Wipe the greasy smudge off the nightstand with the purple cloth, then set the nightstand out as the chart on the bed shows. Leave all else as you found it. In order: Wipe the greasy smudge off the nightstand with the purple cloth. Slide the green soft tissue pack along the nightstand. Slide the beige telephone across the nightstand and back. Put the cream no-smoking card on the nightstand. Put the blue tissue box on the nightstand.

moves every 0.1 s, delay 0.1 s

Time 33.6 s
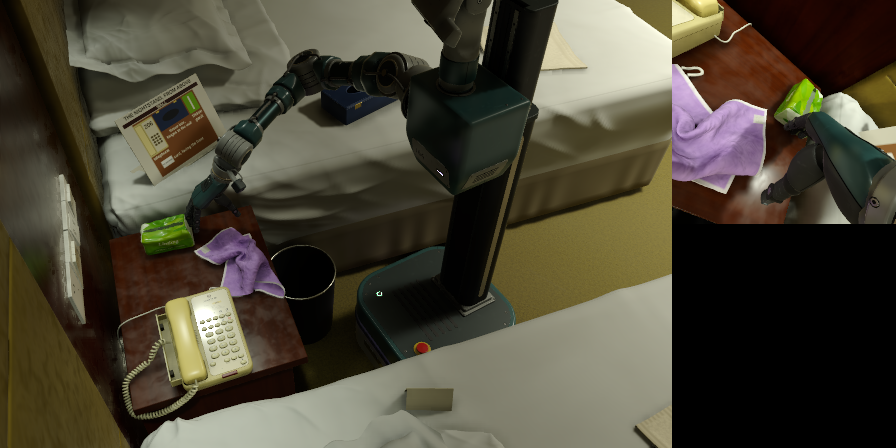C546 R420793533513599505407514467096t515490623i521604625m504604625r487604621l472603603e482729608

R476498492
R475498492
R476499492e488504481
R478499492
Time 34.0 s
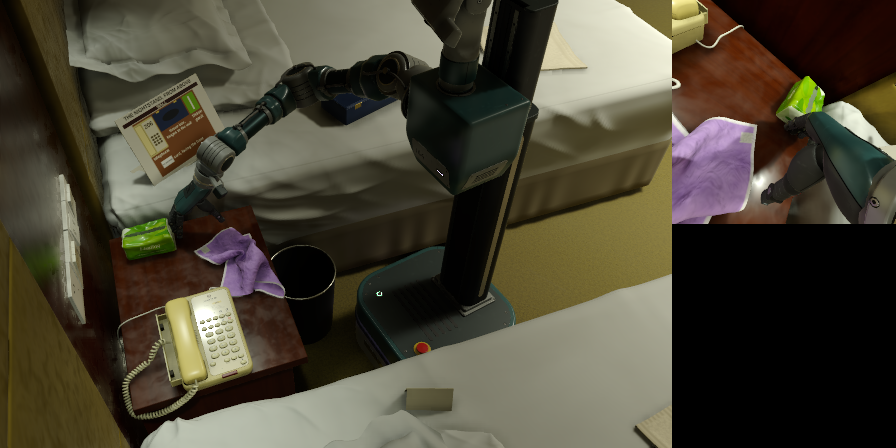C546 R409794530513599505407514467096t515490623i521604625m504604625r487604621l472603603e478733601

R487499495
hold
R500499500
hold
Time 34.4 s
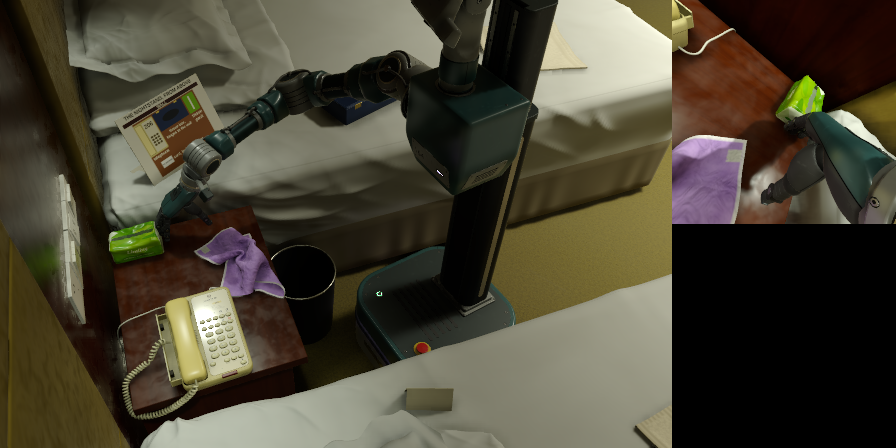C546 R403794528513599505407514467096t515490623i521604625m504604625r487604621l472603603e475734596

hold
hold
R511481503
R520464505
R526460497499498501500
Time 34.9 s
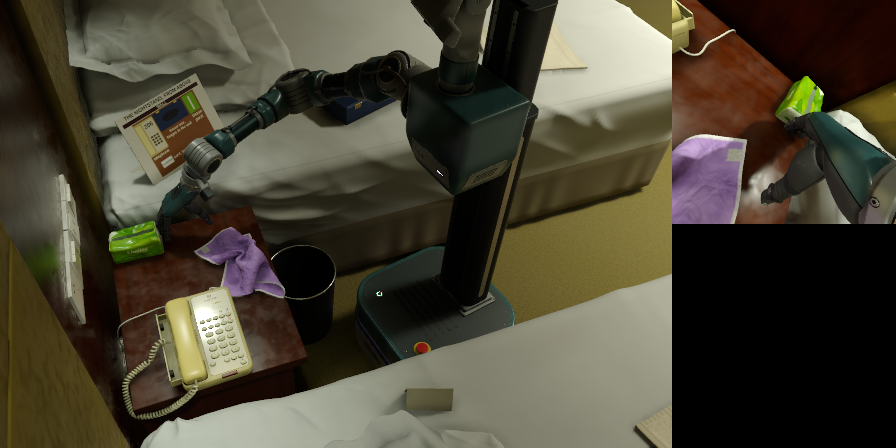C546 R404791528513599505407514467096t515490623i521604625m504604625r487604621l472603603e475733597

R529469483499495501500
R531481471499492501500
R532491464499489502500
R532497462498489502500
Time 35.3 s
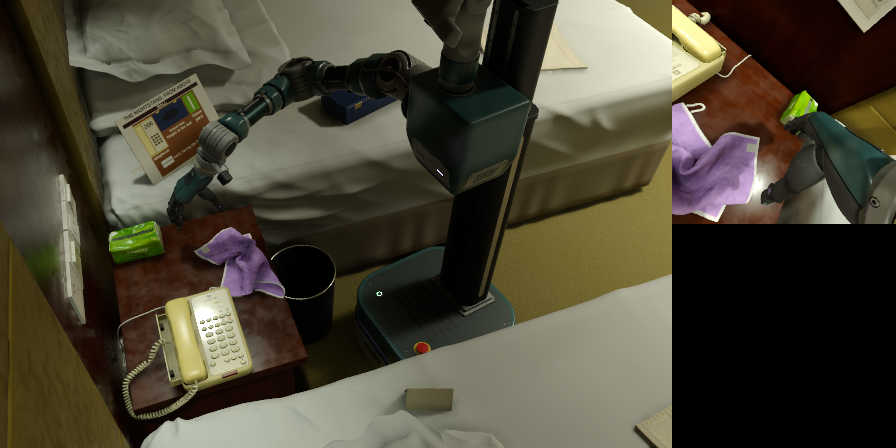C546 R416778522510599504409511460096t515490623i521604625m504605625r487604621l472603603e476729602

R532498461498489503500
R532499461498489503500e495510485
R532499461498489502500e495510483
R532498461498490502500e495512480
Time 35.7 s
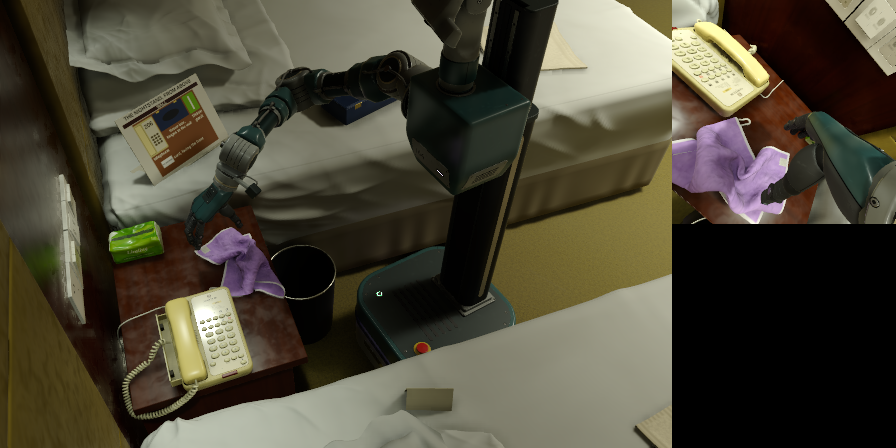C546 R430777505505600503416506445096t515490623i521604625m504605625r487604621l472603603e475733596

R533498461498490503500
R532499461498489503500
R530499464498490502500
R519499477499494501500
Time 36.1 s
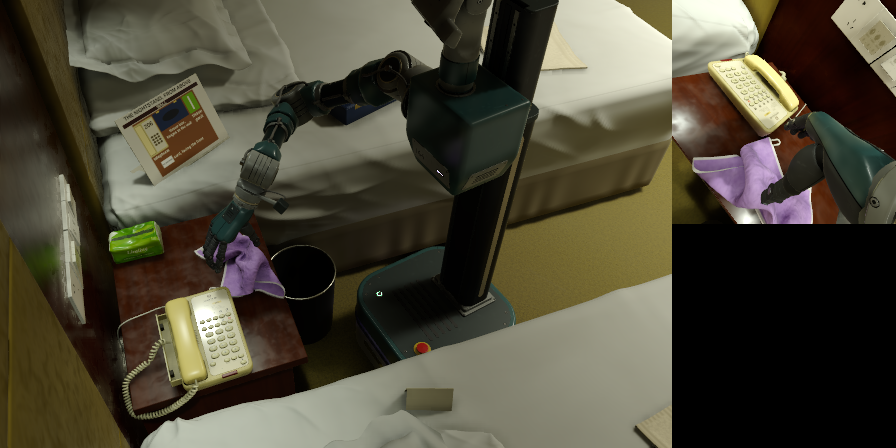C546 R443776488501600501426501433096t515490623i521604625m504605625r487604621l472603603e473739586

hold
hold
hold
hold
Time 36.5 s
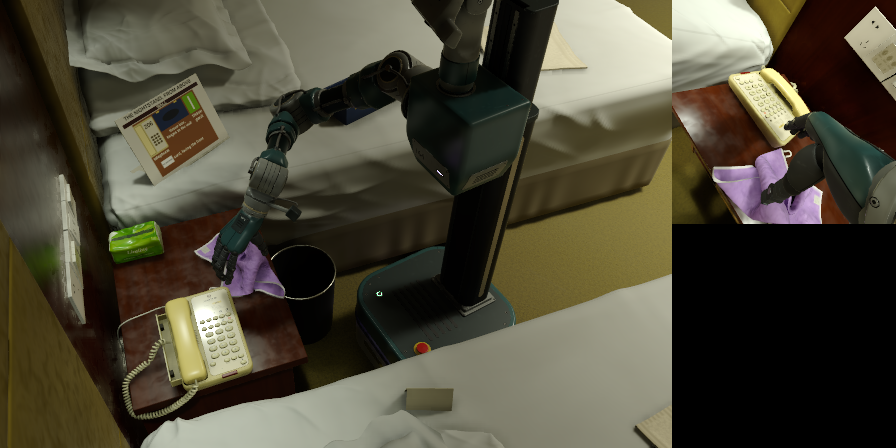C546 R448776482500600500430500429096t515490623i521604625m504605625r487604621l472603603e472741582

hold
R505501480501493500500
R508503461502485500500
R510503452502482499500
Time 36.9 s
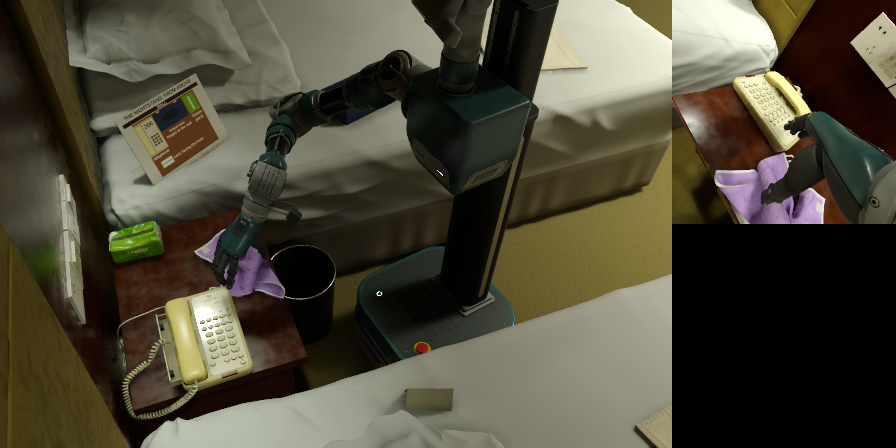C546 R449776477501600501435501424096t515490623i521604625m504605625r487604621l472603603e472742579

R510503454502482499500
R510502454502483499500
R510502454501483499500
R510503454501482500500
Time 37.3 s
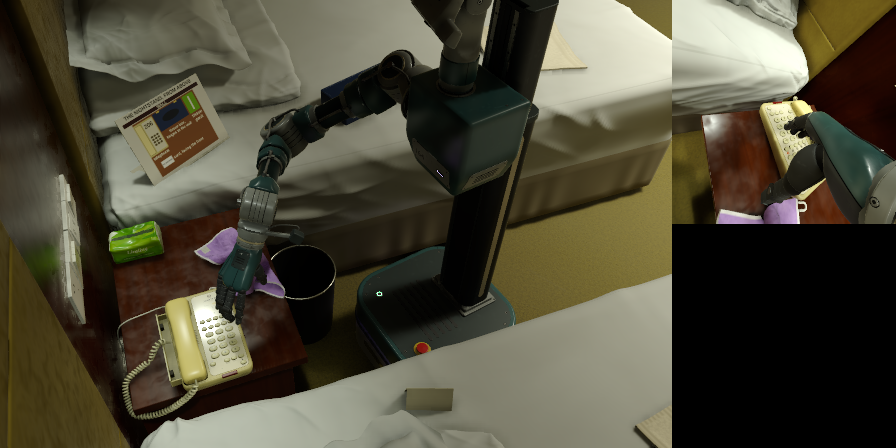C546 R453778457502600505458505409096t515490623i521604625m504605625r487604621l472603603e468743560

R509504455502483500500e497492457
R509506458502483499500
R508509463501484499500
R506518474500490500500
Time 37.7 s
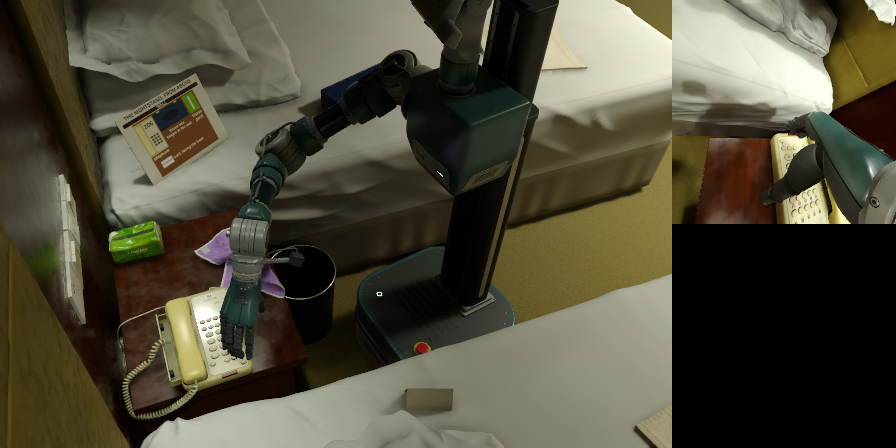C546 R456780438501600508483508402096t515490623i521604625m504605625r487604621l472603603e467740541

R504526485500496500500
R502532494
R501531499
R501519501
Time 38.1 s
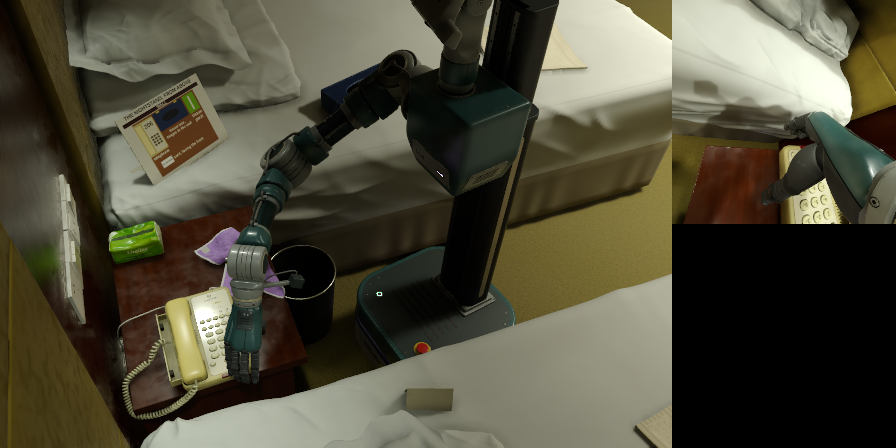C546 R457792432501600509490509401096t515490623i521604625m504605625r487604621l472603603e470743533

R501506500
hold
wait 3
R500499501
hold
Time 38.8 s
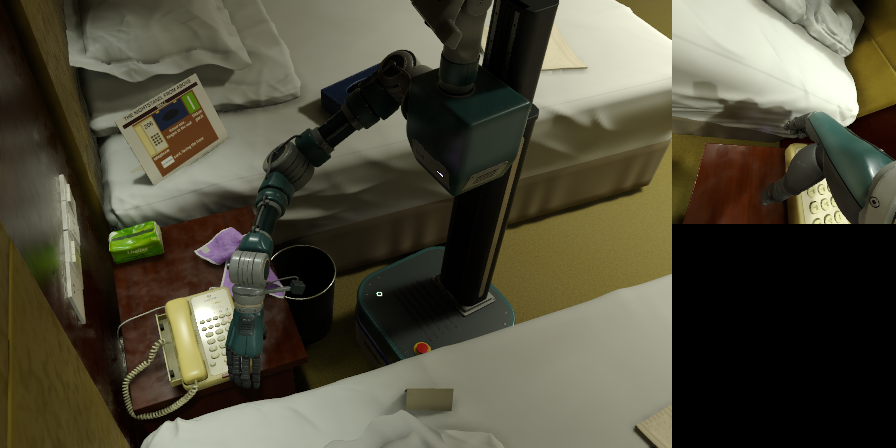C546 R457795432501600509490509401096t515490623i521604625m504605625r487604621l472603603e472745533

R500499500
hold
hold
hold
R500499512501498501500
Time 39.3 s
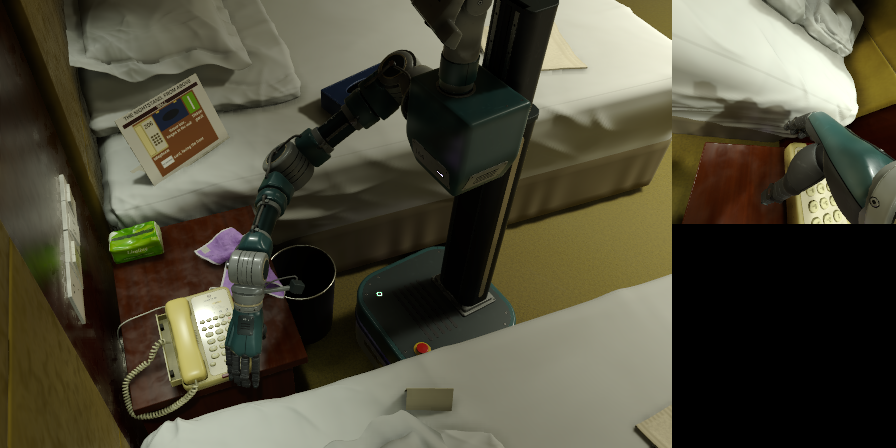C546 R457795432501600509489509401096t515490623i521604625m504605625r487604621l472603603e472744533

R499499525502495501500
R500499530502492500500
R501499530503491500500
R500498531503491500500m500499500r499493502
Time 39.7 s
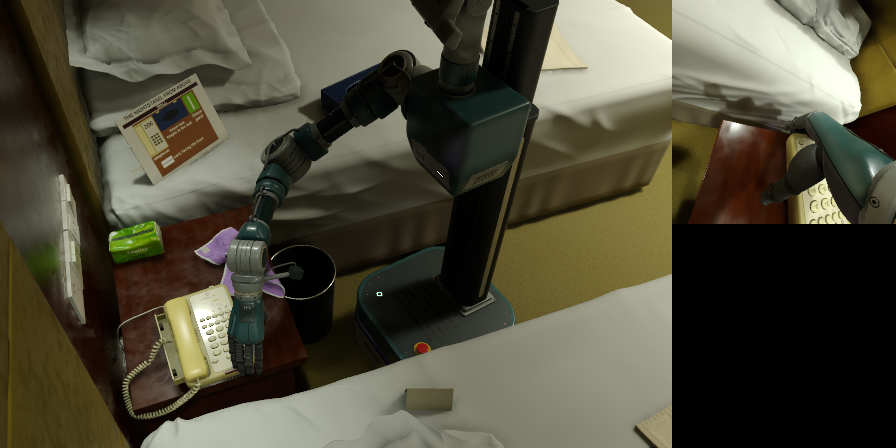C546 R457795441500599511499511401096t515490623i521604625m504605625r488610620l472603603e470745540

R498498532503490500500r499492503
R496499532503490500500r498491503
R495499531503491501500r498490503e494492522
R494498531503491501500r498488503
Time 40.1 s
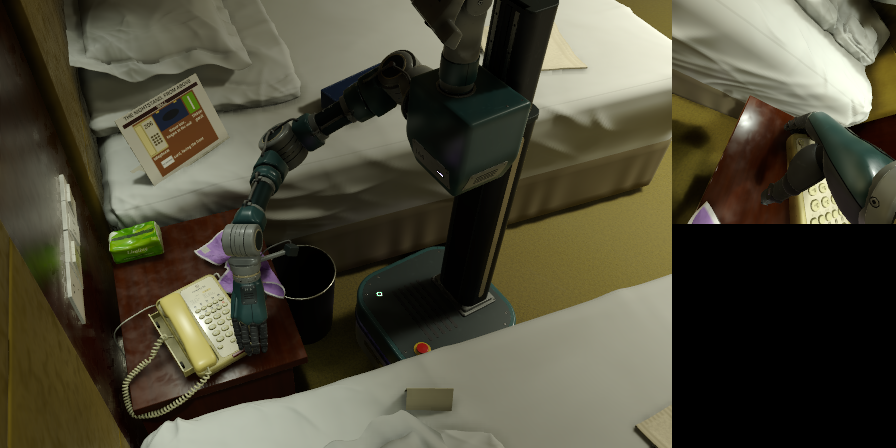C546 R456794455497599514514515402096t515490623i521604625m504605625r488611620l472603603e468743550

R493498531504491501500r499487503
R491498530504491501500r499487503
R489499530503491501500r499487503
R488498530503491501500r499487503
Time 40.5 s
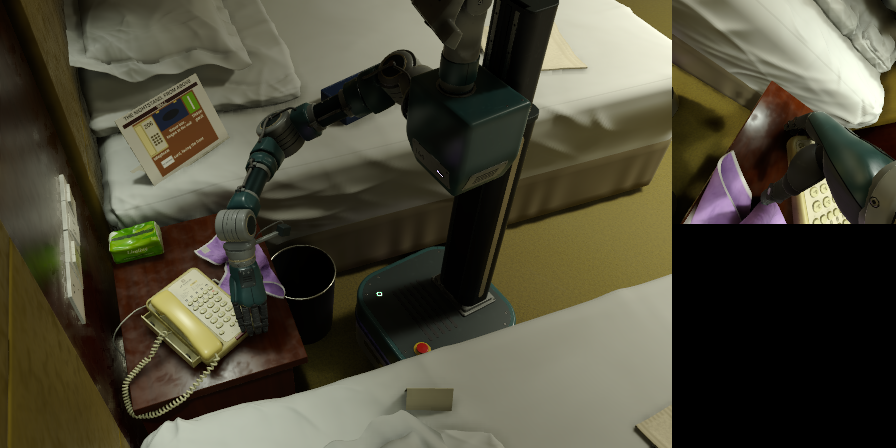C546 R453794467494598518529519406096t515490623i521604625m504604625r488608621l472603603e466740559

R487498529503491501500
R485498528503491501500r499487502
R484498527503491501500r499489502
R485498523503493502500
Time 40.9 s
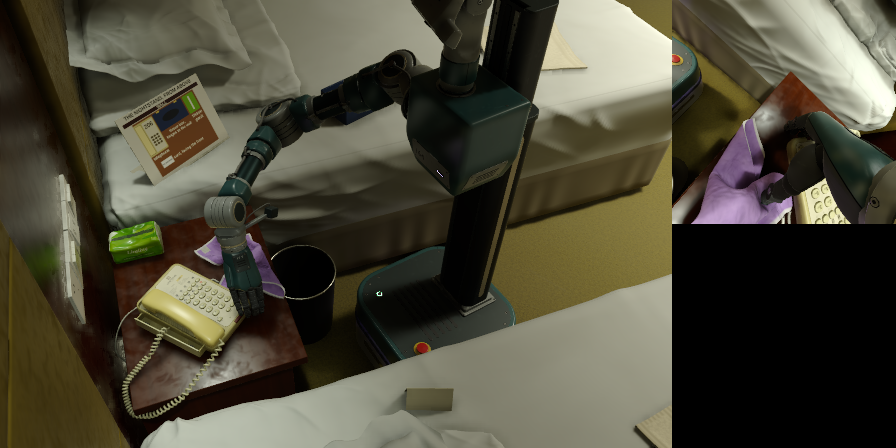C546 R448793479490597521543523412096t515490623i521604625m504604625r487604622l472603603e465737566

R487498519502494502500
R489499515502495501500
R490499512502497501500r500492501
R490499511502497501500
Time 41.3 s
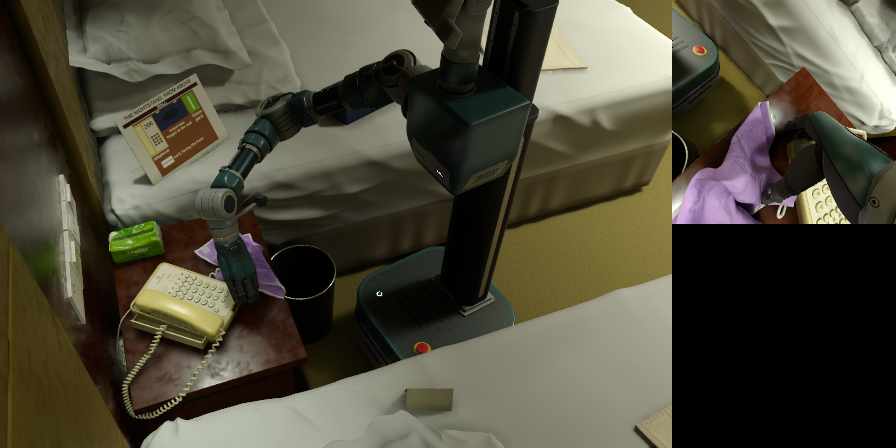C546 R443793487486597522551526418096t515490623i521604625m504604625r487603622l472603603e465735570

R492495511501497501500
R499478506r499493502
R504461501500501501500
R500465500500507501500r499496501
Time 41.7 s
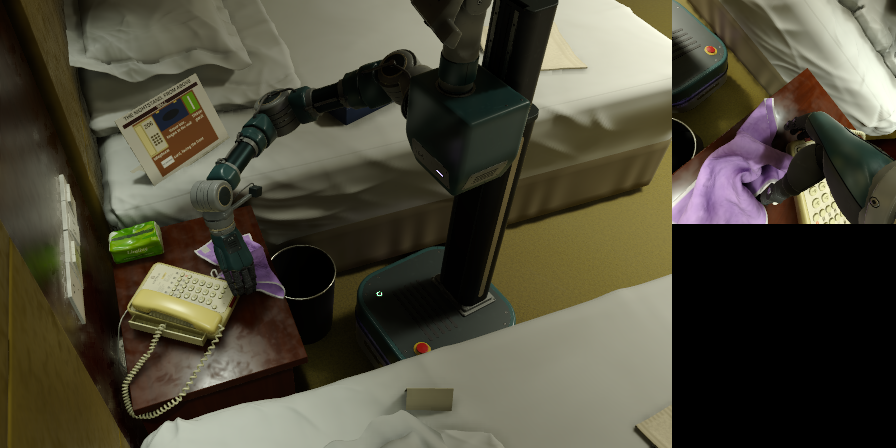C546 R442787490485596523554527420096t515490623i521604625m504604625r487598623l472603603e464733572

R495481503500512501500r501505499e497490507
R491491504500516501500r501508498
R492495504499518500500
R492497504499519500500
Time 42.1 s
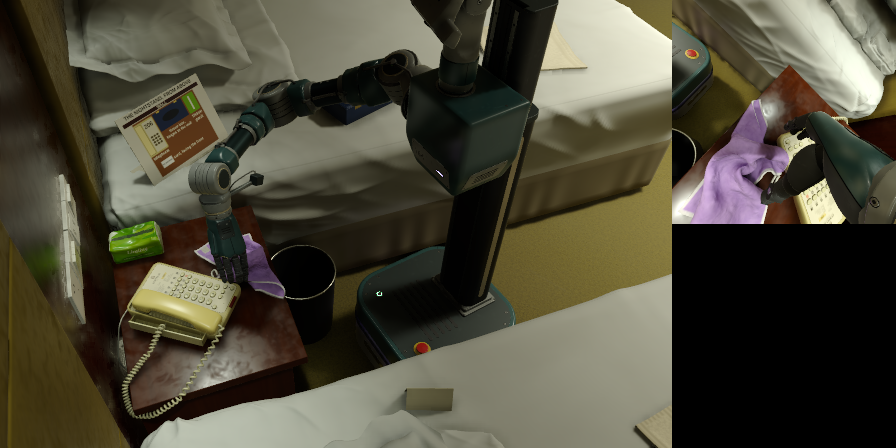C546 R439779491488596525537527411096t515490623i521604625m504604625r487602622l472603603e463728575

R492498504499519501500
R491499505499518501500
R490500506499518500500
R490500506499518500500
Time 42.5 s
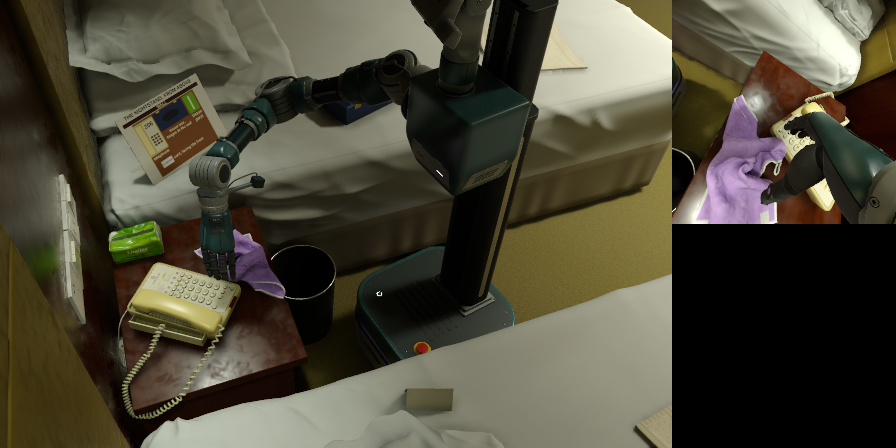C546 R435778494495597526511526404096t515490623i521604625m504604625r488604622l472603603e464728579

R490499505499518501500
R491499505499518501500
R491499506499518501500
R490499506499518501500
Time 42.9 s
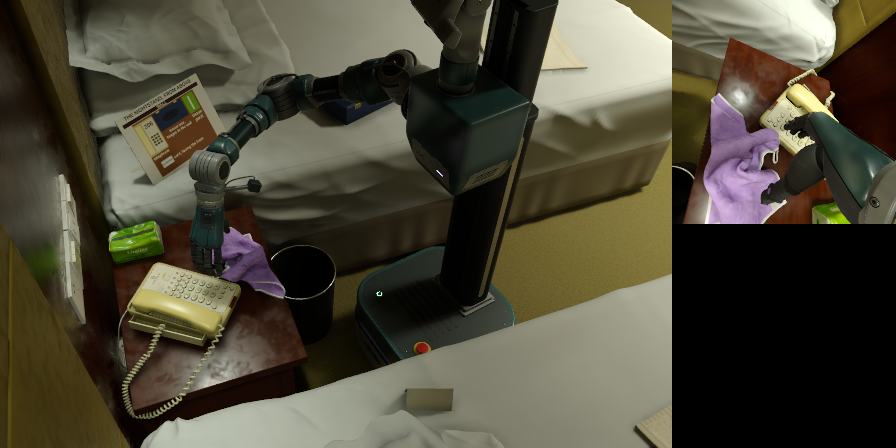C546 R431779496502597525484524404096t515490623i521604625m504604625r488604622l472603603e465728582

R490499506500519501500
R490500506500519500500
R491499506499518500500
R491499506499518501500
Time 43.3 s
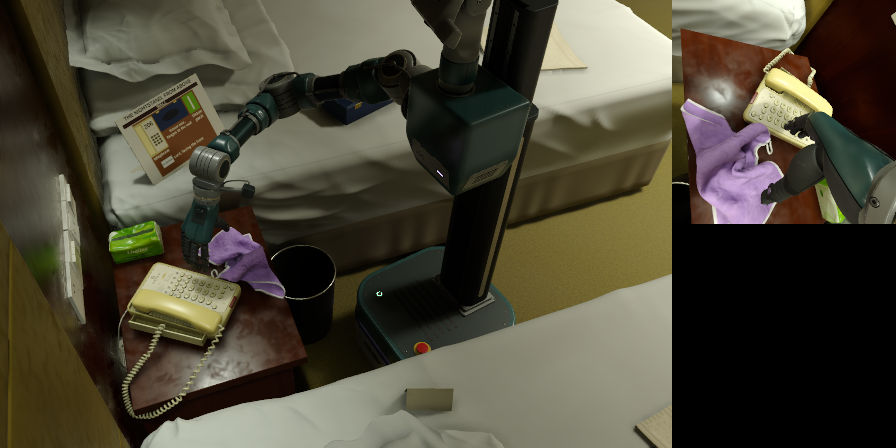C546 R426778499508597522458524413096t515490623i521604625m504604625r488604622l472603603e466728584

R491499505499518501500
R490500505499518501500
R490500506499518501500e500498502
R491499506500518500500
